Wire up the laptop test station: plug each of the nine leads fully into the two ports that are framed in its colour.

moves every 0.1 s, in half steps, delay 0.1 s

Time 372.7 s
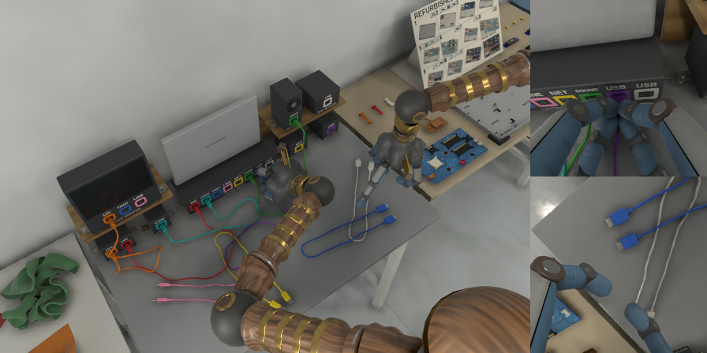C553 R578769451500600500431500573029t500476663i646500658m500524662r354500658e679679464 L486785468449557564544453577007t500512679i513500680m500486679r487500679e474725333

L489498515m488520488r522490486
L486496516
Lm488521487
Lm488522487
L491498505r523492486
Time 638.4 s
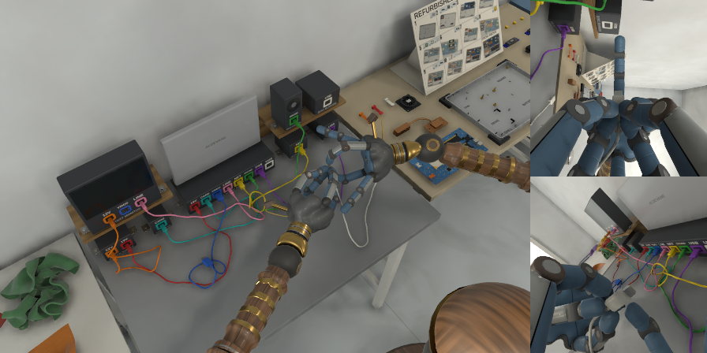C553 R530748447401508488508600501029t500476663i640500663m500524662r355500658e697750418 L529749440544497590431435532006t500513679i512500679m501487679r487501679e462720283

Ri505500496 Lm493510495r510494495
R503498499i505500496
R513498499
R524496500i503500497 L500498500499500502500r511494494
R536494507 L490500502498498505500m493511494
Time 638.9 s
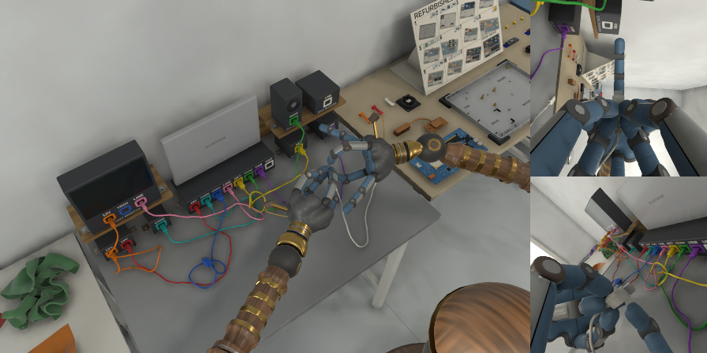C553 R532748447401508488508600501029t500476663i646500658m500524662r354500658e699750417 L529749440544497590431435532006t500513679i512500679m501487680r487501680e462720283

R544492513501502498500 L480502506497496512500
R556490521502506490500 L478504510494492524500m492511494
R566488528502510481500e571426541 L481506513492488533500m492511493r512493493
R566486530501512474500e567416546 L483504514490488537500
R557488525501512470500e547436532 L483502514488488536500m492512493
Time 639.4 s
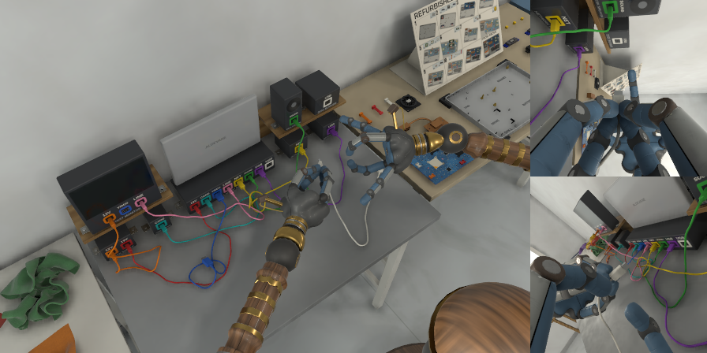C553 R548746454402521495521598501029t500476663i646500657m500524662r354500658e715736422 L523751443536513593446422532006t500513679i512500679m501487679r487501679e469729279

R553490528500514467500e531456518 L483504514489488539500r512493493
R555492534499518462500e522460519 L477510518487488543500
R556494536498520460500e515458526 L477510522486486546500r513493493
R554500535497522459500e506454536 L476512524486486546500r513492493
R551504534493522457500 L475512526484488545500m491513493
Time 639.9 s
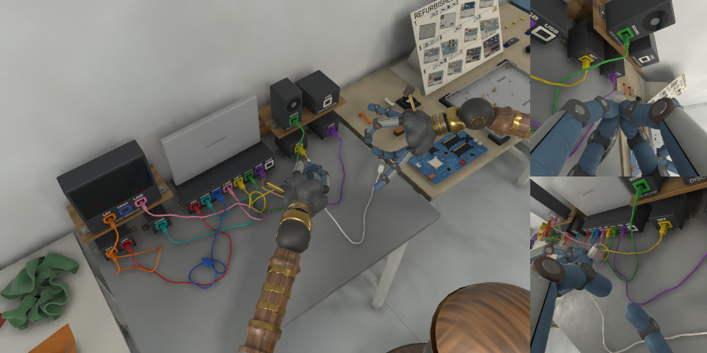C553 R563746464416554511553584493029t500476663i646500657m500524663r354500657e721724428 L516754449515536592477411538006t500513679i512500679m501487679r487501679e479742284

R547506532491522457500 L474514528483488547500r513492492
R541510530491522457500 L476516529483488547500m491513492e499498570
R534516526488522458500 L479516528483490547500r514492492e498492574
R527522523487522457500 L479516528481490546500m491514492e493482578
R520528518485522456500 L479520528481490546500r514492492e492474582
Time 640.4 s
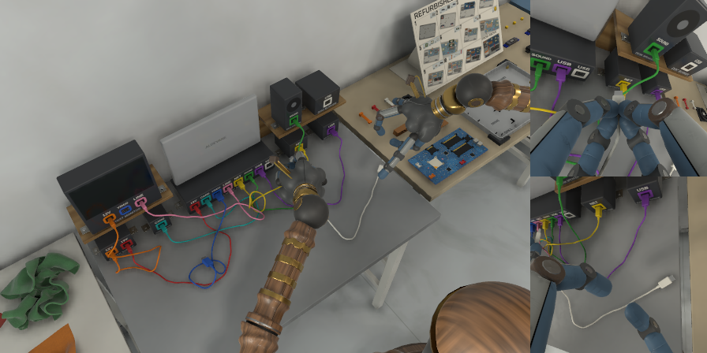C553 R575750473443580518576559474029t500476663i646500657m500524663r354500657e717711440 L508759456489550586509415551006t500513679i512500679m501487679r487501679e478740298

R513532515482520457500 L478520530481492546500e493470584
R506536511481520459500 L480522530479492546500m490514492e497470589
R501540507479522460500 L480524530481492542500r515491491
R497546503477522459500 L479530532484494536500m490514491
R491554500479518464500 L479534532489496526500
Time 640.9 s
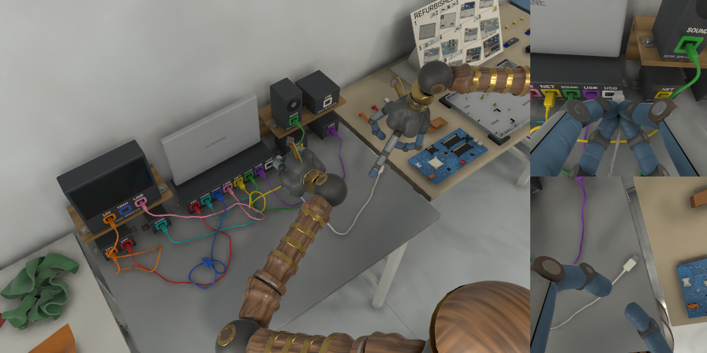C553 R579762477482598510584520449029t500476663i646500657m500524663r354500657e698698456 L500766465461555574536435567006t500513679i512500679m501487679r487501679e476733320

R486562496485514476500 L482532525495498511500m490515491
R485562493490510484500 L487532514
R490550493 L495536506
R496532494501500498500 L500542500
R500514496 L502542495r516491491
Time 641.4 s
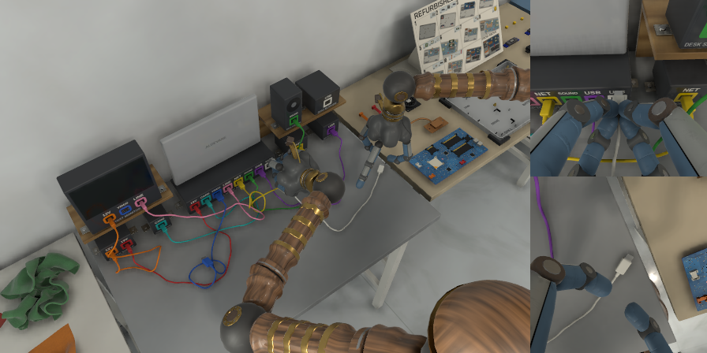C553 R577777476500600499580500440029t500476663i646500657m500524663r354500657e680700461 L496777470456555571540441570006t500513679i512500679m501487679r487501679e478731328

L503536493r516490490
L503528493m489516491
L503518493
hold
L502502496m489516490r517490490
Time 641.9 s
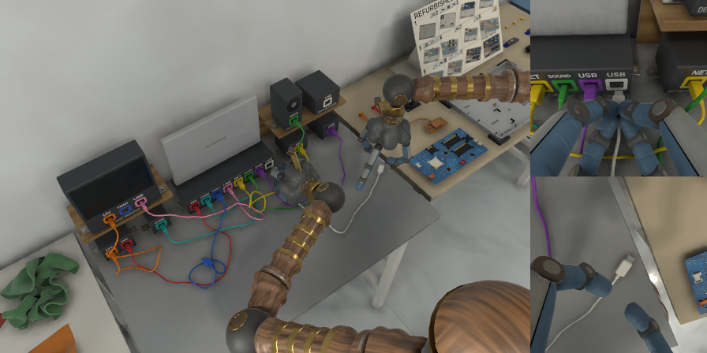C553 R576778476500600500580500441029t500476663i646500657m500524663r354500657e680701460 L497785469456555571540441570006t500513679i512500679m501487679r487501679e481735327

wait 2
Lr517490489
Lr517489489
Lm489516490
Lm489516489
Lm489517489r518489489
R499496497
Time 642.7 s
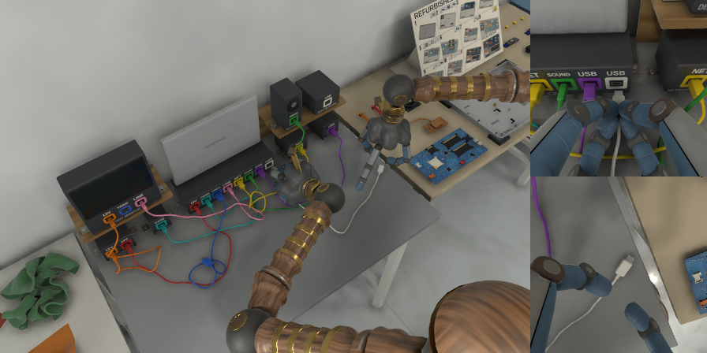C553 R577778476500600500580500441029t500476663i646500657m500524663r354500657e680701460 L497785469456555571540441570006t500513679i512500679m501487679r487501679e481735327

hold
Lm488517489
Lr518489489
L499498497r518489488
L495498502499498502500
L491496509r518488488
L491496509r519488488e507500514
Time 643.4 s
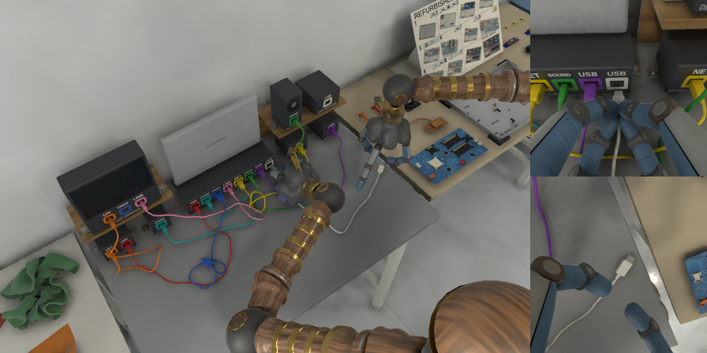C553 R576778476500600500580500441029t500476663i646500657m500524663r354500657e679700460 L497785470455555570540442571006t500513679i512500679m501487679r487501679e481735328

L490498507
L497498503500500500500m488518489
L497498501
L497500501m487518488
L499500502
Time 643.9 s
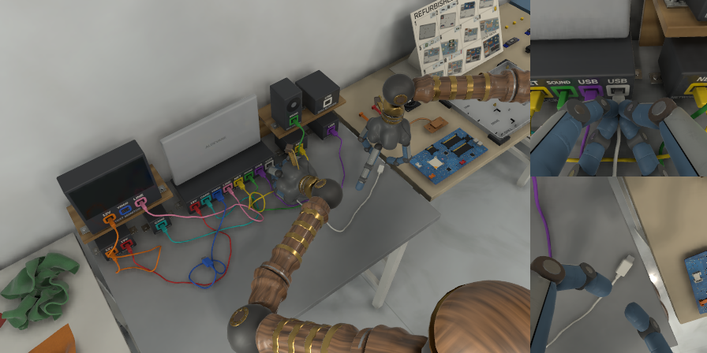C553 R576778476500600500580500441029t500476663i646500657m500524663r354500657e679700460 L495785472454555570539442571006t500513679i512500679m501487679r487501679e481735329

L499500502
L497500501
hold
L495498502m487519488r520487488
Lr520487488
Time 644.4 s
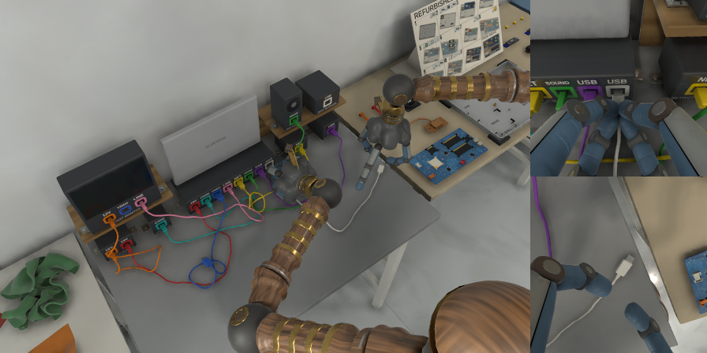C553 R576778476500600500580500441029t500476663i646500657m500524663r354500657e679700460 L495785472454555570539442571006t500513679i512500679m500487679r487501679e482735329

L497498503r520487487
L497498503
hold
hold
L493498506m487520487r521487486
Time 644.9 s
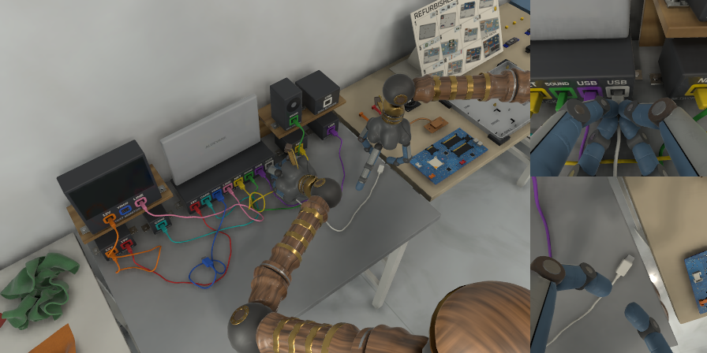C553 R576778476500600500580500441029t500476663i646500657m500524663r354500657e679700460 L495785472455555570539442571006t500513679i512500679m500487679r487500679e482734330

L492498507
L493496506
hold
hold
hold
L492498507r522488486
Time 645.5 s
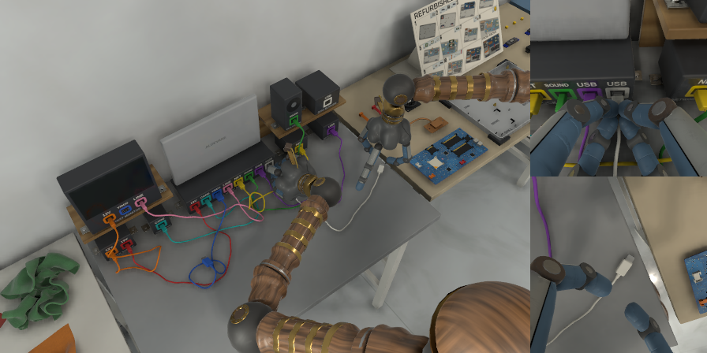C553 R576778476500600500580500441029t500476663i646500657m500524663r354500657e679700460 L495785473455555570539442571006t500513679i512500679m500487679r487500679e482734330

L488498512m487521487
L487498514m487521486
L484496517
L486498516r522488485
L484498517m487522486
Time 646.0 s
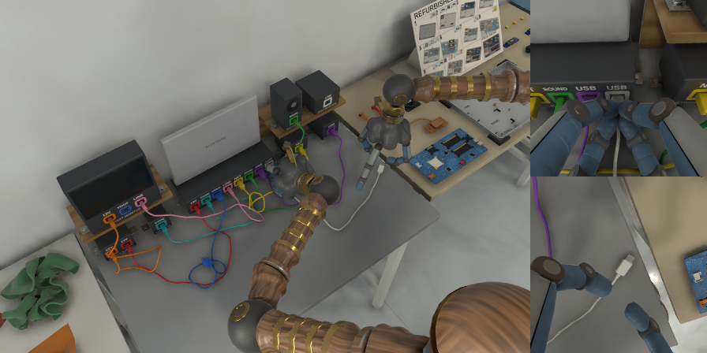C553 R576778476500600500580500441029t500476663i646500657m500524663r354500657e679700460 L494785474455556570539442572007t500512679i512500679m500486679r487499679e482733331

Lm487523486
hold
L490498507m488524486r523489486
L496498500
L498498499r524490485
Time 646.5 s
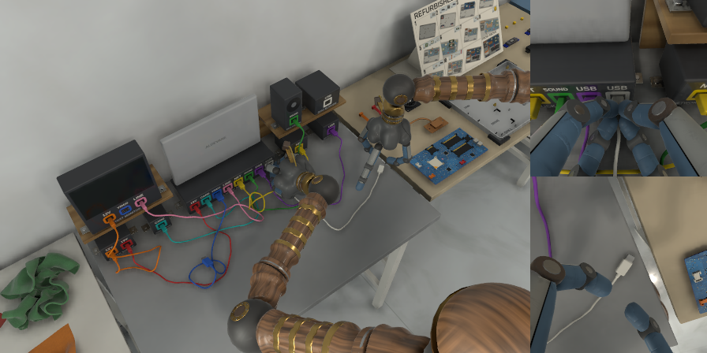C553 R576778476500600500580500441029t500476663i646500657m500524663r354500657e679701460 L494785474455556570539442572007t500512679i512500679m500486679r487499679e481733331

L499498497m488524485
R502498496 Lm488524485
Lm488524485r524489485
hold
Lr525489484
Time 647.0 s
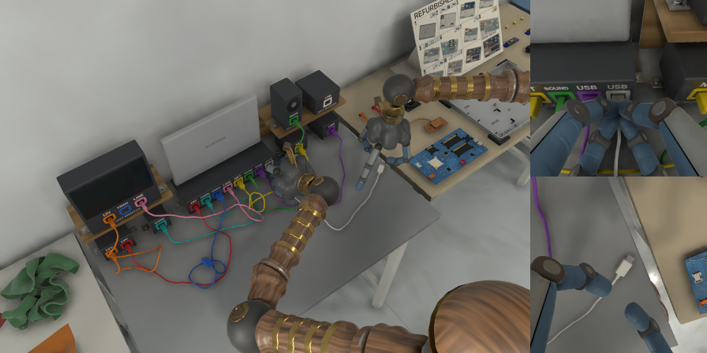C553 R576778476500600500580500441029t500476663i646500657m500524663r354500657e679701460 L494785474454555570540442571006t500513679i512500679m500487679r487500679e481734331

R501500498500498500500 Lt500496499i496500499m493514492r514493492
R504508502500488500500 Lt500494500i494500500m498505498r505498498
R507516508500476500500 L501498498500500500500t500498499m499502499r502499499
R508520510500472500500 Lt500496498i494500497m499507497r507499497
R507524508500474500500 L498500499t500494496i491501494m499511495r511499495
R505538502500484500500 L497500501498500499500t500498498i497501496m499506497r505499497
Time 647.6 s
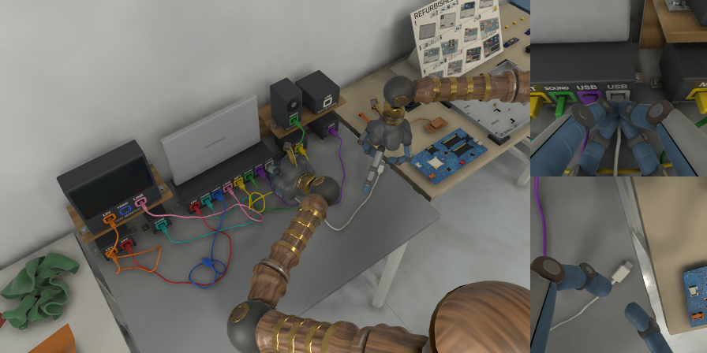C553 R578782478500600500588500453029t500476663i646500657m500524663r354500657e680700460 L494785473454555570540442571006t500512680i511499681m501486680r486501680e481733331

R504550502e492532490 L497498503496500498500t500508499i507501498m499495498r495499498
R502550501 L497498503495500496500t500515500i514500499m499488499r488499499
R501538498502500501500 L497498503495500496500t500513500i514500500m499488499r488499499
R499524497 L498498499495500496500m499489500r490499500
R501514498t500503500m500498500 L501496498495500496500r496500501
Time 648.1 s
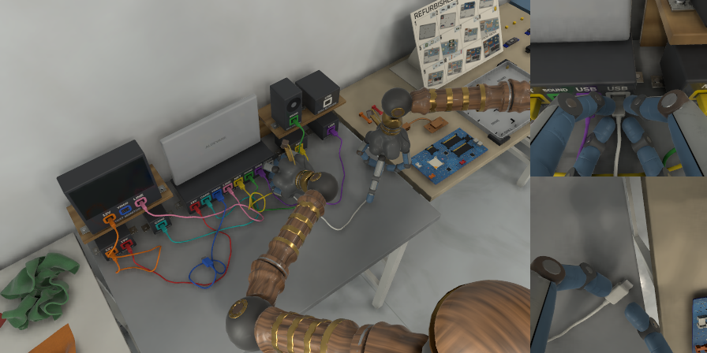C553 R579794479500600500592500460029t500476663i646500657m500524663r354500657e680706458 L493785474456559568538444573026t500524679i521500678m500478678r478500678e481732332

R502506496t500505500m500495500 L502492496496500498500
Rt500505500 L500492496m500498501
R499502497t500504500m500496500 L501486492498500499500m500500501
Rt500504500m500496500 L505480489
Rt500504501m500496501 L509470484m501502500
